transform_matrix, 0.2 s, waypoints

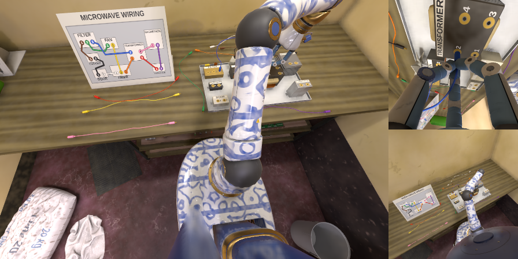R 503 -251 975, 7 26 -96, -93 36 3, 0, tips 0 -3 148, 11 6 144, -5 6 150. Base. Head -7 66. Camera -1 143 1455, 41 -5 -91, -12 -99 0
matrix: -0.355 -0.933 0.066 0.503 -0.895 0.359 0.264 -0.251 -0.269 0.035 -0.962 0.975; gripper: 0.000; thumb: 0.000 -0.003 0.148; index: 0.011 0.006 0.144; middle: -0.005 0.006 0.150
base: 0.000 0.000 0.000
head: -0.120 1.149

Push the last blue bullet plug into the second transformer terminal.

matrix: -0.362 -0.932 0.032 0.501 -0.923 0.363 0.129 -0.249 -0.132 0.017 -0.991 0.972; gripper: 0.001; thumb: 0.000 -0.009 0.146; index: 0.008 0.005 0.146; middle: -0.008 0.004 0.146
